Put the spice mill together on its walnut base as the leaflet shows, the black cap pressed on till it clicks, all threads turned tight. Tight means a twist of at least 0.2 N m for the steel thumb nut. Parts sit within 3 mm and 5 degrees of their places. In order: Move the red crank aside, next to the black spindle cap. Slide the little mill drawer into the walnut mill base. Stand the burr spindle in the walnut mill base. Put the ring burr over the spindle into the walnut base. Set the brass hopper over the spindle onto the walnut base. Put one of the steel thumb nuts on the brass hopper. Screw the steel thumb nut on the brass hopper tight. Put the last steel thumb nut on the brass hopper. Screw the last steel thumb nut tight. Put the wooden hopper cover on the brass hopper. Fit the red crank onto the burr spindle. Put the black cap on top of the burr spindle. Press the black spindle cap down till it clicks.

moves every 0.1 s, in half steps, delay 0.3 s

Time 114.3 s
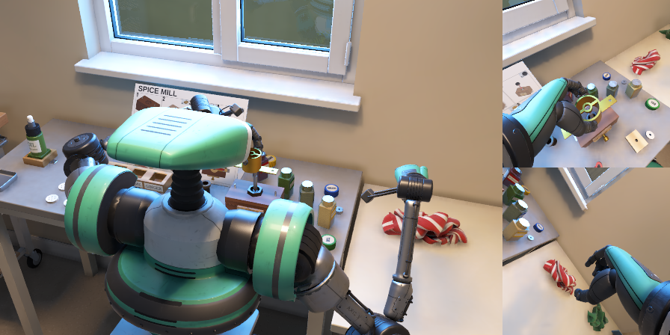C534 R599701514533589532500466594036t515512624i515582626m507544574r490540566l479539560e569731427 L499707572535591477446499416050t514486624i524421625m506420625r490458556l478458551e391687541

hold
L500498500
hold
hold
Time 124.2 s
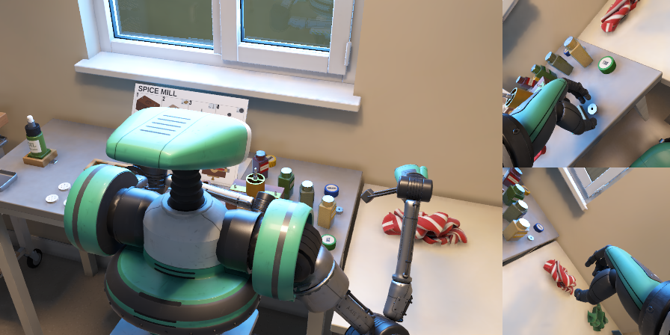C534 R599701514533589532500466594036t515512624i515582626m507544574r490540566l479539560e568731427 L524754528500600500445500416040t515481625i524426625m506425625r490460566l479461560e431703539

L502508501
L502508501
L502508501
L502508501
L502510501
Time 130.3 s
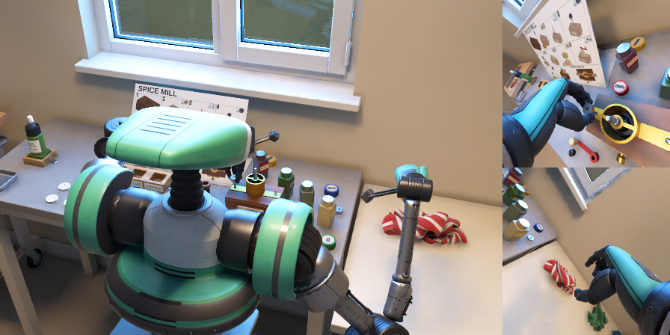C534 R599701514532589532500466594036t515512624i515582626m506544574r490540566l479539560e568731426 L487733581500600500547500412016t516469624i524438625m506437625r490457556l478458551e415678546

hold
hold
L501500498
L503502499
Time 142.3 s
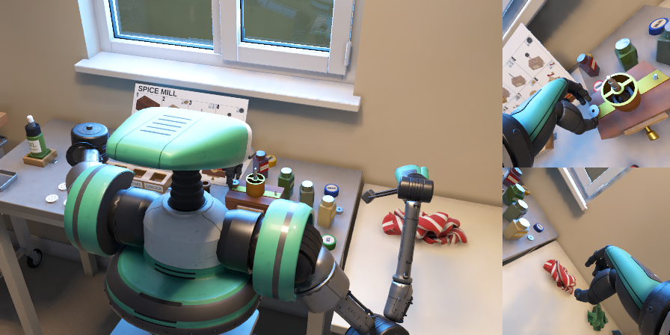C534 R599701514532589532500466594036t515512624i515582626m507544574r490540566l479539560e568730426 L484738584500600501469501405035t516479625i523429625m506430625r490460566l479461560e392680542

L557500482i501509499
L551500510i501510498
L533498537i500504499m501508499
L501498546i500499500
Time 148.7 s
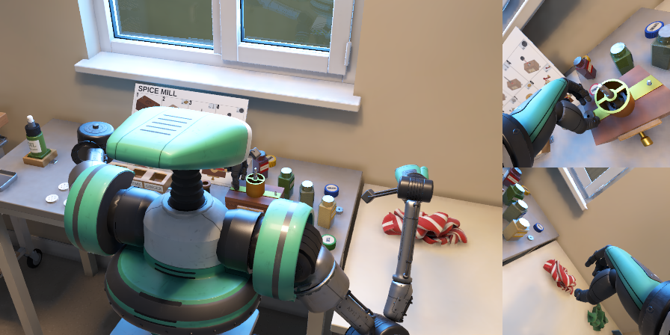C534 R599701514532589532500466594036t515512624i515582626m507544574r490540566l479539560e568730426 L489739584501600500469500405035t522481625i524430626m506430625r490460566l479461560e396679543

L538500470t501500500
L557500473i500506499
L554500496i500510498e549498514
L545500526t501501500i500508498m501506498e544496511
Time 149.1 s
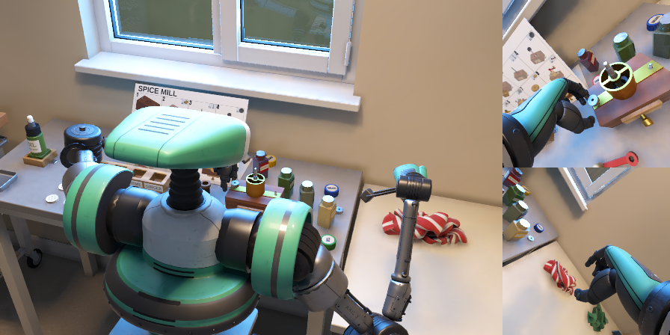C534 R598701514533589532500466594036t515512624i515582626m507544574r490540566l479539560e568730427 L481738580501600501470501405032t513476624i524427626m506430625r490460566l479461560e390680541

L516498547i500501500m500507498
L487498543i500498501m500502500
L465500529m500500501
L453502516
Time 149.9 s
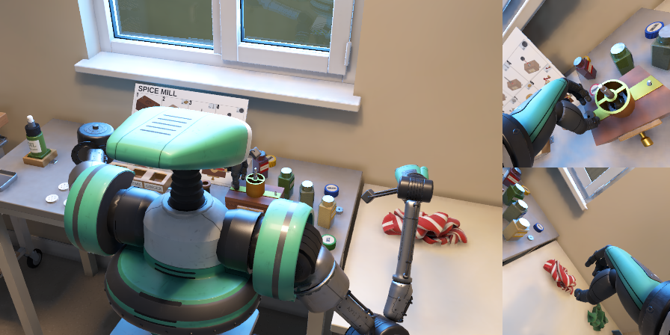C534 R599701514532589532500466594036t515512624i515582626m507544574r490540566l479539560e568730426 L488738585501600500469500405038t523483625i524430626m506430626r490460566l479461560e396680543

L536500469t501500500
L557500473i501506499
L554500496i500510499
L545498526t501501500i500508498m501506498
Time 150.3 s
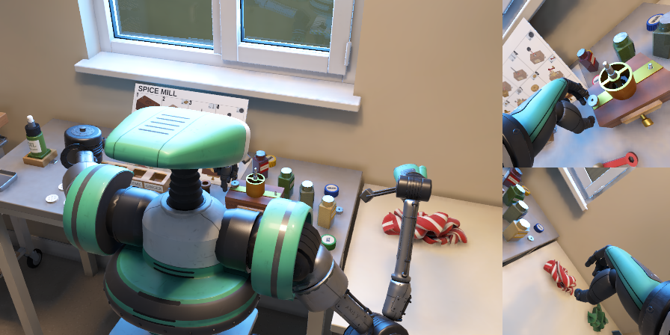C534 R598701514533589532500466594036t515512624i515582626m507544574r490540566l479539560e568730427 L482739580501600501470501405032t513475624i523427626m507430626r490460566l479461560e390680541

L516498547i500501500m500507498
L487500543i500499500m500502499
L465500529m499500500
L453500516i500499500m500499500e460492491
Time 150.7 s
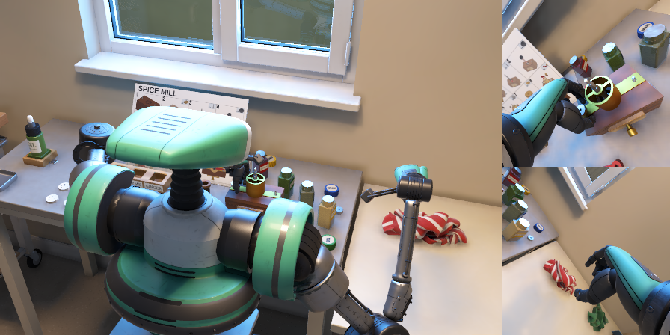C534 R599701514533589532500466594036t515512624i515582626m507544574r490540566l479539560e568730426 L491739578500600500469500405032t514476624i524430625m506427626r490460566l479461560e399680544

L450500497t494496499
L452500471t491492499
L477500457t494493499
L509500460t499499500
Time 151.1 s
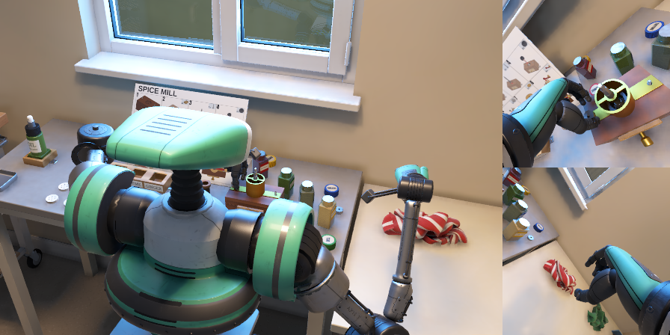C534 R599701514532589532500466594036t515512624i515582626m507544574r490540566l479539560e568730426 L488739584500600500469500405037t522483625i524430625m506430625r490460566l479461560e396680543

L525500473t501501500
L522500480
Li500510499
Li500512499m500502500
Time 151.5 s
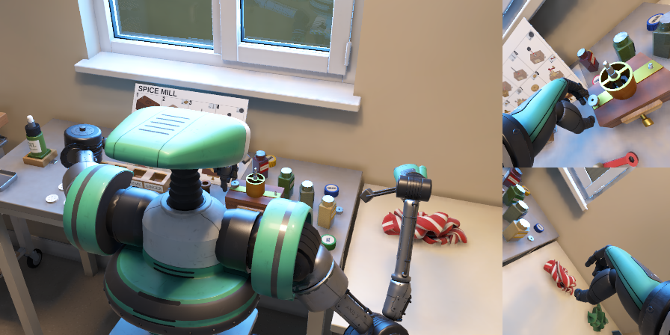C534 R598701514533589532500466594036t515512624i515582626m506544574r490540566l479539560e568731427 L481739580501600501470501405032t513475624i524427626m506430625r490460566l479461560e390680541

Li499513498
L507502490i499515498m500504500
L528502485i498516497
L545500487i498517497m501505499
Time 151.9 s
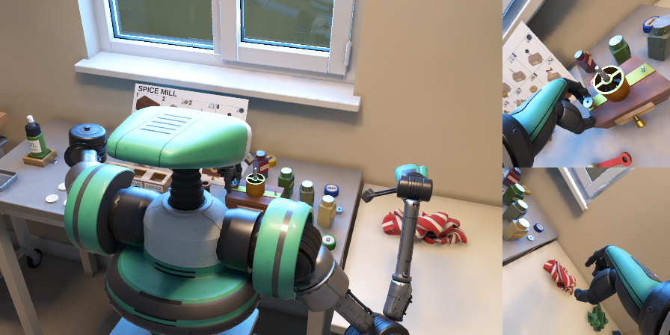C534 R599701514532589532500466594036t515512624i515582626m507544574r490540566l479539560e568731427 L484739578500600501470501405037t514477624i524422626m506427625r490460566l479461560e392680542

L547500509i498514497e545498512
L530502538i499502500m501510498e534496508
L501500546i501493502m500504499
L477500536i501491502m500499500
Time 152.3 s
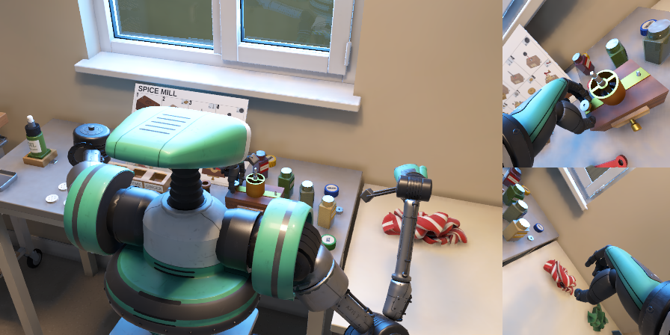C534 R599701514533589532500466594036t515512624i515582626m507544574r490540566l479539560e568731426 L487739578501600501470501405034t515477624i524430625m505424627r490460566l479461560e396680543

L460498522m500497500
L450500510
L449500485t493494499
L461502462t493491499
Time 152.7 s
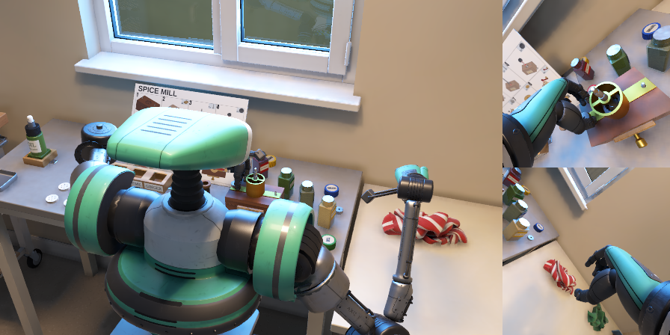C534 R599701514532589532500466594036t515512624i515582626m506544574r490540566l479539560e568731426 L491739584500600500469500405031t518479624i524433625m507432625r490460566l479461560e399680544

L494502454t498496500
L525500464t500500501e521496506
L549500471t501501500e543494513
L557500482i500508499
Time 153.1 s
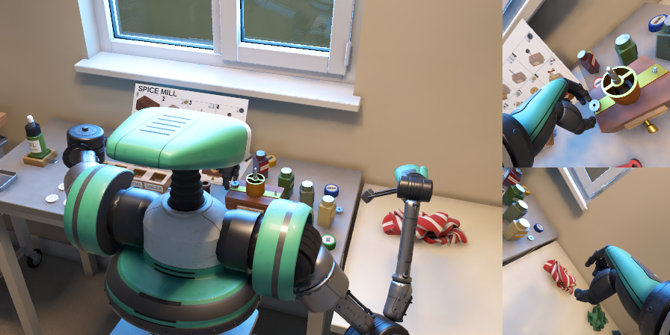C534 R599701514533589532500466594036t515512624i515582626m507544574r490540566l479539560e568731427 L482739581501600500469501405032t514477624i524430625m507430625r490460566l479461560e390680541

L551500510i500510499
L532498539i500503500m500508499
L501498546i500499500
L475500535i500498500m500501500
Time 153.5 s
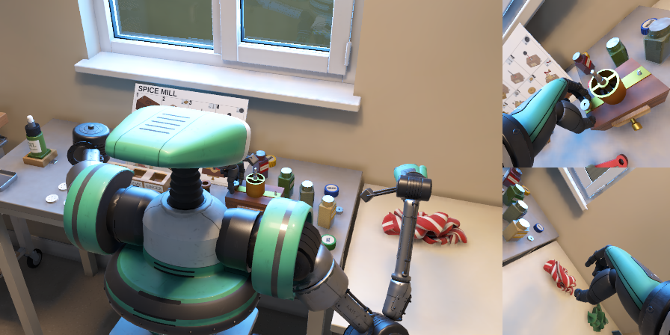C534 R599701515533589532500466594036t515512624i515582626m506544574r490540566l479539560e568730426 L488739577500600501470501405035t514476624i524428626m506423626r490460566l479461560e396680543

L459500524m500499500
L450500510
L449500485t491496500
L461500462t492492499e459490488
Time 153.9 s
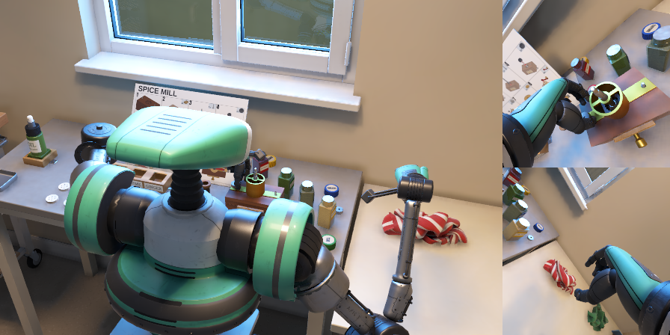C534 R599701514532589532500466594036t515512624i515582626m507544574r490540566l479539560e568730426 L491739583500600500469500405031t516477624i524430625m506431625r490460566l479461560e399680544

L496500455t498497500e490492497
L525500464t501499500
L549500471t502501500
L556500479i500509499
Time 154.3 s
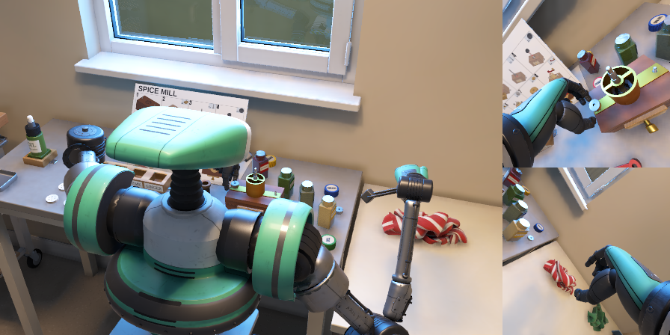C534 R599701514532589532500466594036t515512624i515582626m507544574r490540566l479539560e568730426 L483739582500600500469500405033t515478625i524430625m506429625r490460566l479461560e390680541

L545500496i500511499
L528498512500500500500i500505499m501508498
L498498521500484500500i500499500m500507498
L480498521500468500500m500502500
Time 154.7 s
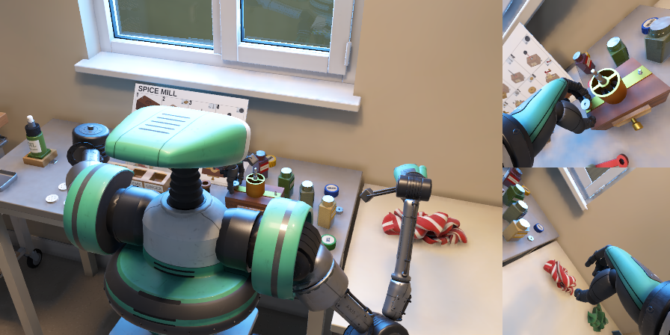C534 R599701515533589532500466594036t515512624i515582626m507544574r490540566l479539560e568730427 L488739577500600501470501405037t515477624i524427626m505422627r490460566l479461560e396680543

L477500513500454500500e518498505
L485500508500444500500m500498500e535500507
L495498502500438500500m500499500e546502508
L500498500500438500500
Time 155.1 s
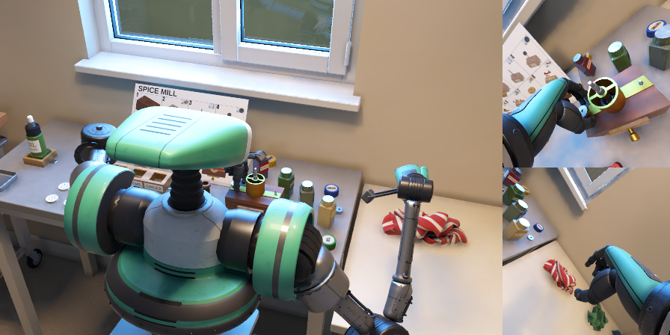C534 R599701514533589532500466594036t515512624i515582626m507544574r490540566l479539560e568730426 L489739580500600500480500402031t515477624i524430625m506431625r490460566l479461560e400681544

L500498500502438501500
L500498500502444501500
L500500500502464501500
L500502500500486500500
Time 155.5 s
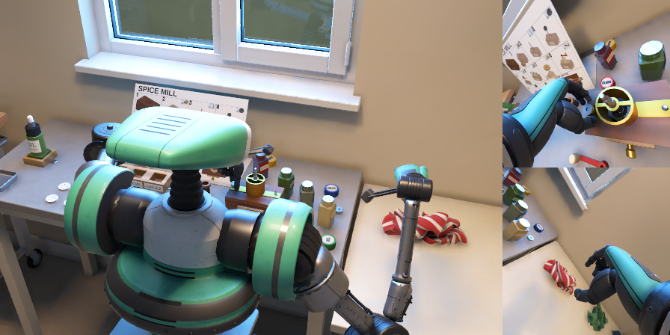C534 R599701514533589532500466594036t515512624i515582626m507544574r490540566l479539560e568731426 L487739581501600500515500401032t515477624i524430625m506430625r490460566l479461560e408681545

hold
hold
Lt500497500i500503500m500503500
Lt500491500i500508500m500509500
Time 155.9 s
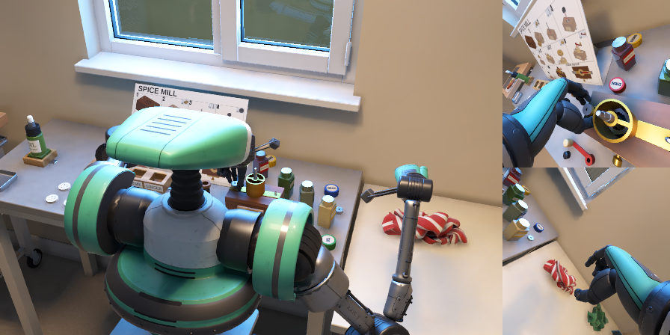C534 R599701514533589532500466594036t515512624i515582626m506544574r490540566l479539560e568731427 L487739581500600501546501411032t515477624i524430625m506430625r490460566l479461560e415683545

L500498500t500488500i500511500m500511500
Lt500495499i500502499m500502499
Lt502482494i499506497m500507496r500499498l500500498
Lt503468486i498512495m499514492r500500497
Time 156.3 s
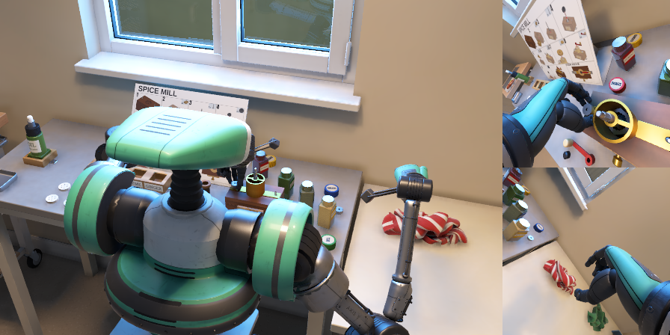C534 R599701514533589532500466594036t515512624i515582626m507544574r490540566l479539560e568731426 L487739581500600500546500411022t515472624i524435625m506435625r490460566l479461560e415683545

Lt503472488i498511496m499513494r500500497l501500497
Lt503472488i498512496m499514494r500500497
Lt503469486i498513495m500516493r500500497l501500498
Lt503466484i498515495m500517492r500500497l500500498
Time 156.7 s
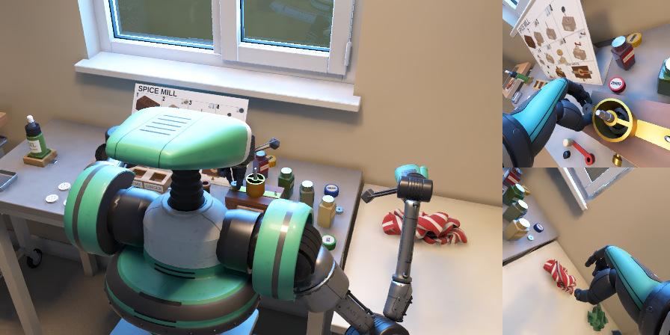C534 R599701514532589532500466594036t515512624i515582626m507544574r490540566l479539560e568731426 L488739581500600500545500411017t516469624i524438624m506436624r490460564l479460558e415683545

L497498501500504500500r500500497l500500498
L497498501500516500500t502464483i497516495m499520491l500500498
L496498500500530500500i497514495m499521491r500499497l500499498e469488500
L496498500500538500500t499467484l500499498
L496498500500540500500
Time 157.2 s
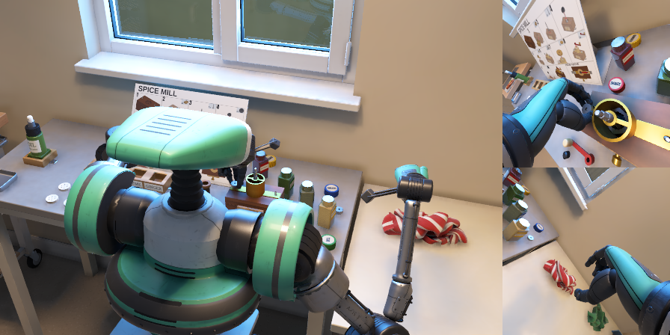C534 R599701514532589532500466594036t515512624i515582626m507544574r490540566l479539560e568731426 L488739581500600500545500410013t519466623i524441624m506436624r490460560l479460555e415683545

L496500500499540502500t495468484r499499499l500499498
L496500500499540502500
L496500500500540500500t493470485i497513495r499499499
L496500500500540500500
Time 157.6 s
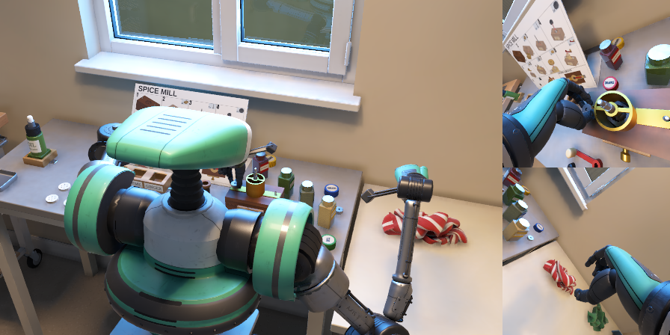C534 R599701514532589532500466594036t515512624i515582626m507544574r490540566l479539560e568730426 L488739581501600500523500403010t522465623i524441624m504438625r491459557l479459552e409682545

L496500500500542500500t491471486i497512495m502518491r500498499e461490493
L496500500500542500500
L496500500500540500500t490471486i498512495
L496500500500540500500t490472486i498511495m498519491
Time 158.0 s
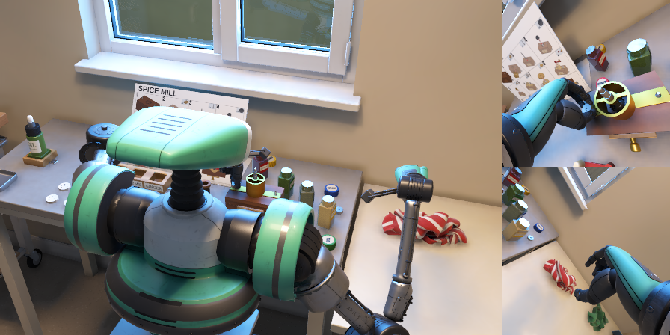C534 R599701514532589532500466594036t515512624i515582626m507544574r490540566l479539560e568731426 L488739581500600500496500400010t522465623i524441624m504438625r490458556l478459551e402681544

L492500503500540500500i499508497m496517492
L489500503500540500500t491473488i499506498
L488500505499540502500t491473487m499519490
L488500505499540502500t491474487m500521489
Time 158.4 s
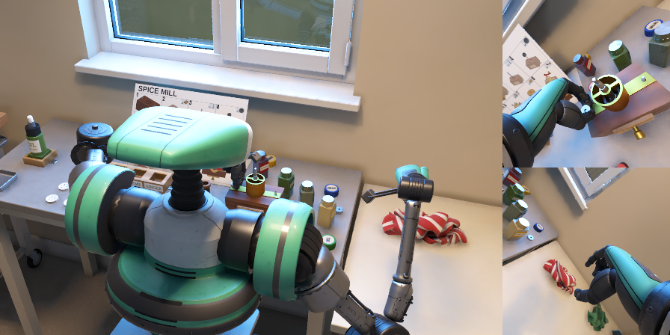C534 R599702514532589532500466594036t515512624i515582626m507544574r490540566l479539560e568731426 L489739581500600501468501405009t519465623i523444623m509437625r490457556l478459551e396680543

L489500508500540500500t500471485i498510496m500520491
L489500508500540500500t499472486e481494493
L490500506500540500500e485490494
L488500505499538502500t495479490m499518493
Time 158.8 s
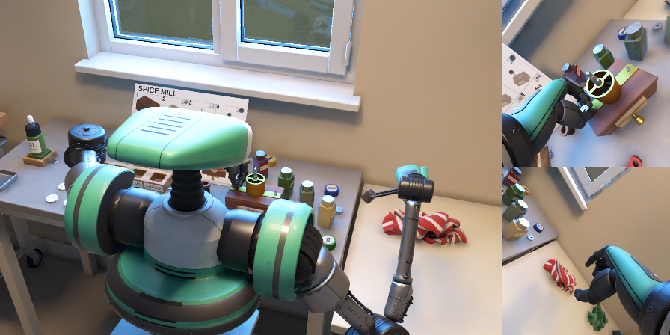C534 R599701514532589532500466594036t515512624i515582626m507544574r490540566l479539560e568731426 L489739580500600500443500418005t521461622i522446622m506436625r490457556l478459551e391680542

L488500505499538502500t495482492i500509497m498516494
L487500507500536500500t494485493i500508497m498514494
L488500505500522500500t494488495i500507498m498513495
L489500503500510500500t492493497i499505498m500510496
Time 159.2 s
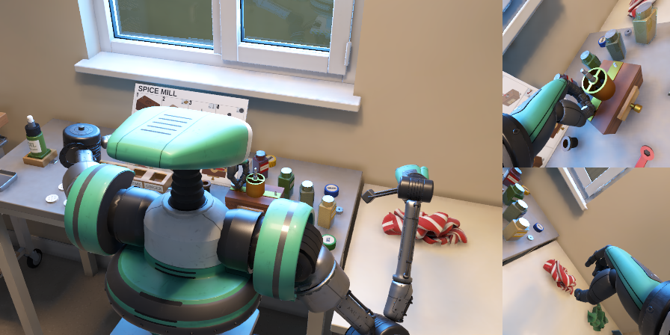C534 R599701514532589532500466594036t515512624i515582626m507544574r490540566l479539560e568730426 L489739580500600500425501434000t524455620i522446623m507439624r490457556l478459551e388679541

Lt490497499i500504499m500509497
Lt490500500i500502499m500507497
L497500501500500500500t490503501i500501500m500506498
hold
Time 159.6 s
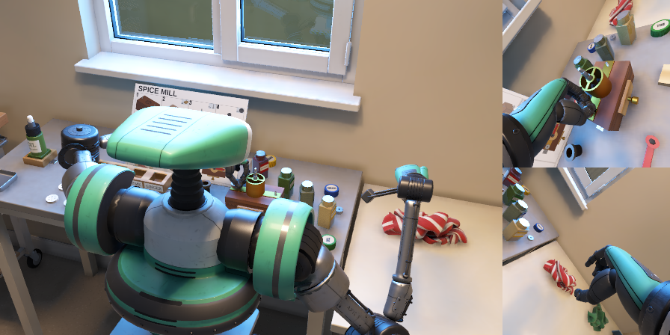C534 R599701514532589532500466594036t515512624i515582626m507544574r490540566l479539560e568730426 L488739580501600499414501450000t527454621i523444624m506440625r490457556l478459551e388680540

hold
L496500500
Lm499506498
L498500499500500500500
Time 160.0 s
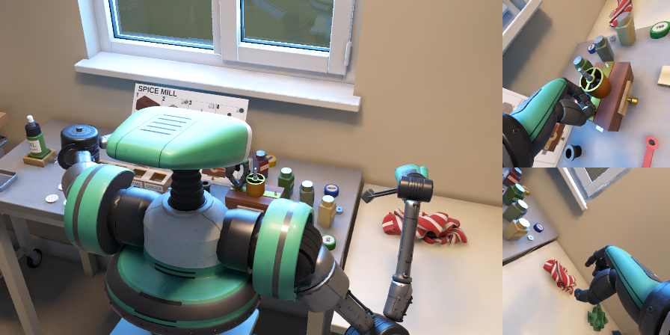C534 R599701514532589532500466594036t515512624i515582626m507544574r490540566l479539560e568730426 L488739580502600499414501449000t526456621i522445624m507440626r490457556l478459551e388680540

hold
hold
hold
Lt492502501i501500500m500505498r500500501
Lt492507502i501495501m500500499r500501502l500500502
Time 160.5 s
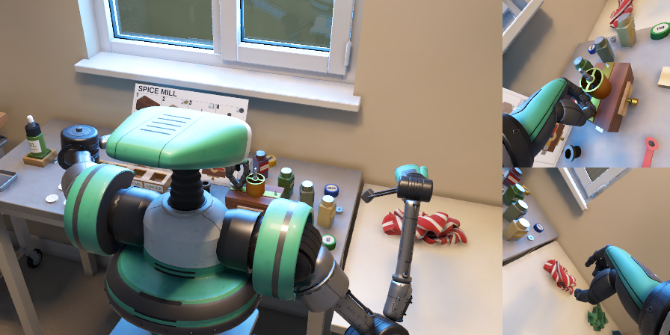C534 R599701514532589532500466594036t515512624i515582626m507544574r490540566l479539560e568730426 L489739580503600499414501449000t525456621i522445624m506440626r490457556l478459551e388680540

Lt490516503i502488501m500493500r500502506l501501503
L498500499t490520503i501486501m500489500l500501505
Lt489523503i502484501m500490500l500501504
Lt487526503i502486501m500495500r500500502
Lt485528503i502488500r500500502l500500502
Lt483531503i503487500r500500502
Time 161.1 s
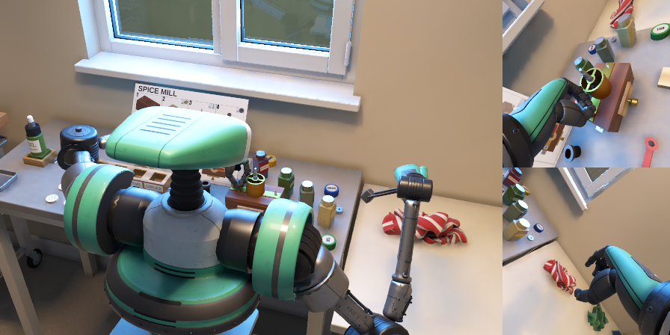C534 R599701514533589532500466594036t515512624i515582626m506544574r490540566l479539560e568730426 L489738580503600499414502449006t525458621i523439625m506434626r490459561l479460554e387680540

Lt481528502i503488501r500500502l500500502
Lt498501501r500500502
Lt505490501
Lt507487500i501499500r500501501
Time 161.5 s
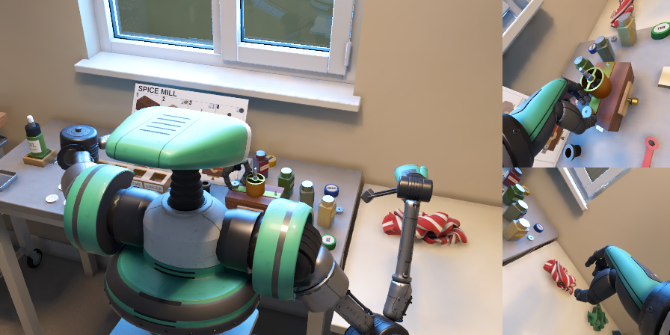C534 R599701514533589532500466594036t515512624i515582626m507544574r490540566l479539560e568730426 L488738580503600499414502449038t513482624i523428625m506429625r490459563l478460557e387680540

Li501500500r500501501l501501501
Li501501500
Lt501499500i500501500
Li500502500
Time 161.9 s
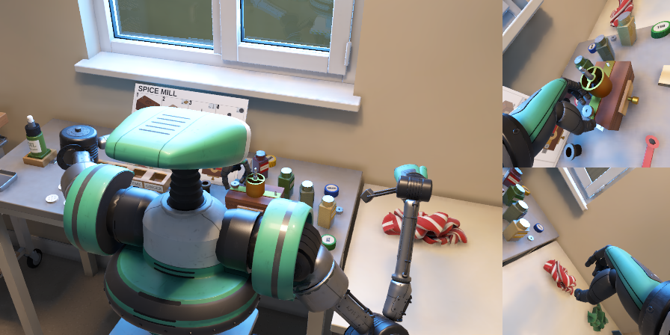C534 R599701514533589532500466594036t515512624i515582626m507544574r490540566l479539560e568730426 L488739581502600499414501449039t513481625i524424626m506429625r490459565l478460558e387680540

hold
Li500502500
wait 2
L494502499504466506500e506514501
L487504503506428510500
L491500504506404505500i500501500
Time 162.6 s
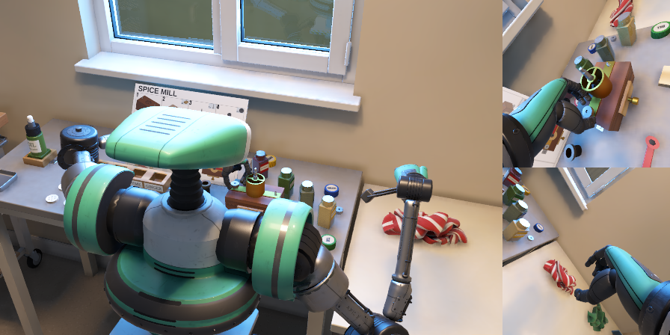C534 R599701514533589532500466594036t515512624i515582626m507544574r490540566l479539560e568730426 L488739581502600499414501449033t515478624i523428625m506429625r490460566l479461559e387680540

L498498504504400500500
L502498501505398498500
L502498501504404500500e571504519
L502498501504436500500
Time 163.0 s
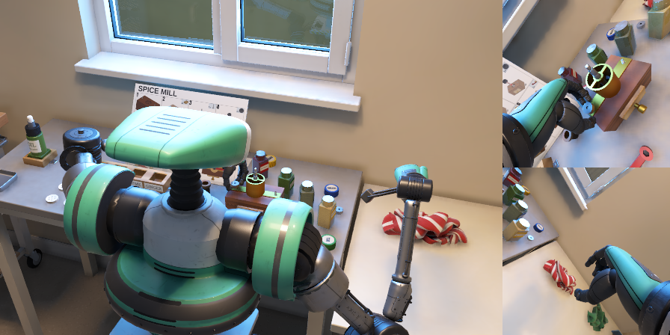C534 R599701514533589532500466594036t515512624i515582626m507544574r490540566l479539560e568730426 L486739581498600500440499420033t515478624i524429625m506429625r490460566l479461559e390682541

hold
hold
hold
hold
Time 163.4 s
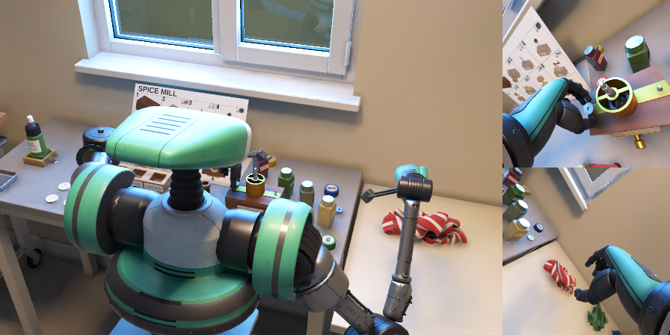C534 R599701514532589532500466594036t515512624i515582626m507544574r490540566l479539560e568730426 L487739581499600501496501400033t515478624i524430625m506429625r490460566l479461559e401683544

Lt500495500i500506500m500506500
Lt500489500i500512500m500512500
Lt500488500
Lt500499500
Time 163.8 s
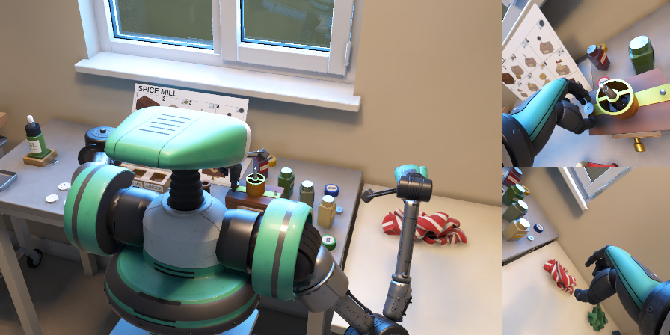C534 R599701514533589532500466594036t515512624i515582626m506544574r490540566l479539560e568730426 L486739581498600502498502400033t515478624i524430625m506429625r490460566l479461559e402683544

Lt501492497i499505498m500503498
Lt503478492i498512496m500509495r500500497l500500498
Lt504465485i497517493m499514492l501500497
Lt505462483i496519492m499516492r500500497
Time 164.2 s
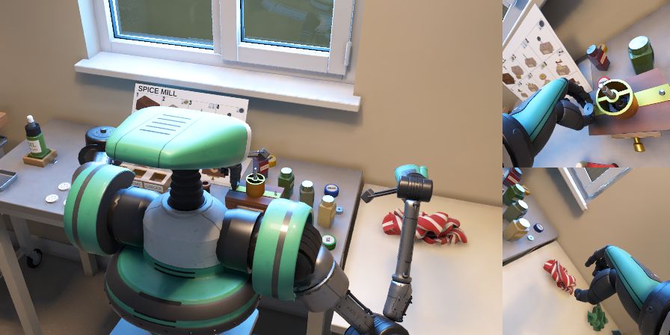C534 R599701514533589532500466594036t515512624i515582626m507544574r490540566l479539560e568730426 L486739581498600502498502400018t515472625i524438626m506439626r490460566l479461559e402683544

Lt506461482i496521491m499517492r500500497l501499497
Li496522491r500500497
Lt506462482i497521491r500500497l500500498
Lt506465484i497520492m498515492r500500497l500500498
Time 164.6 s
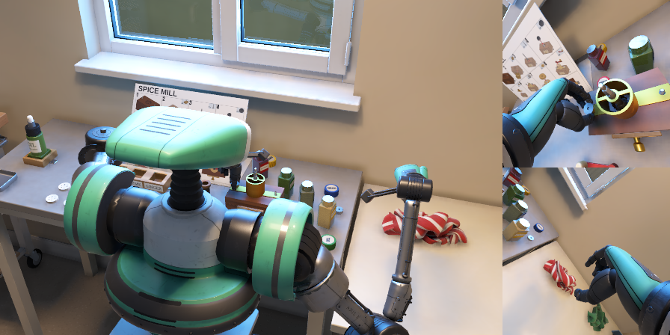C534 R599701514532589532500466594036t515512624i515582626m507544574r490540566l479539560e568730426 L486739581498600502498502400015t514470624i524438626m506440625r490460563l479461557e402683544

L500498500500506500500t505468486i498518493m498514493l500500498
L500498500497520501500t505470488i497517494m499513494r500499497l500499498
L500498500497532501500t504472489i496516494m500511495l500499498
L501498498498538499500t504473490i496516494
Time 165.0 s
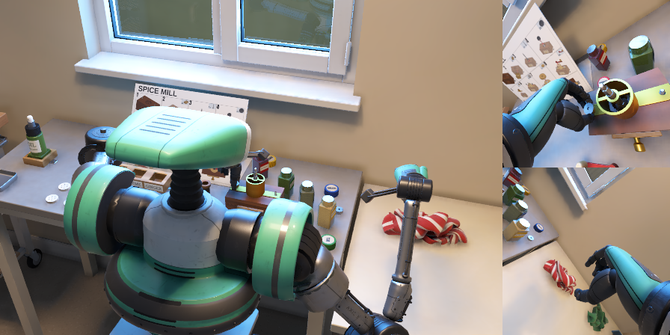C534 R599701514533589532500466594036t515512624i515582626m507544574r490540566l479539560e568730426 L486739581498600502498502400015t514470624i524439626m507440625r490460560l479460554e402683544

L501500498500540500500t502474490i497516494m499509495r500499499l500499499
L501500498500538500500t500475491m499509496
L502500496500532500500m499507497r499499499
L502500496498524499500t498473489i497518493m499508496r499499499
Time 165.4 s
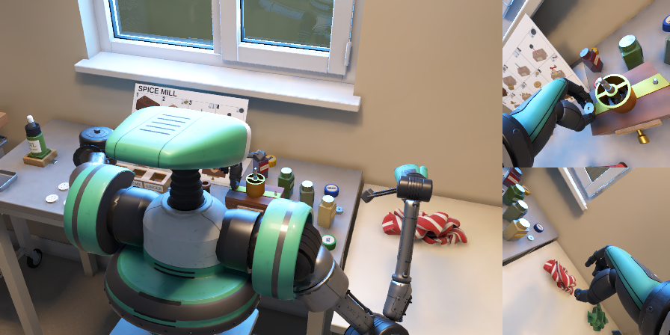C534 R599701514533589532500466594036t515512624i515582626m507544574r490540566l479539560e568730426 L486739581498600501480501402015t517470624i524438626m507441625r490459557l478459552e398683543

L501498498500518500500
L501498498500514500500t497473489i496518493m500509495r500499500
L501498498500512500500t497471488i496519492m501510495e494492499
L501498498498512499500t497470487i496520492m501511495
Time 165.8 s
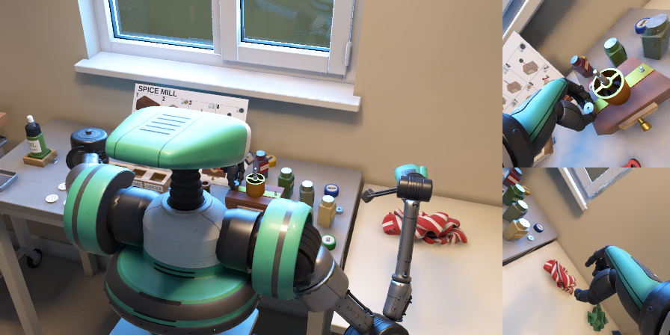C534 R599701514533589532500466594036t515512624i515582626m506544574r490540566l479539560e568730426 L486739581498600502459501409014t519469624i525437626m505442625r490458556l478458551e393683542

L501498498499518502500
L501498498499528502500t496470487
L501498498500530500500t496471488
L501498498498524499500
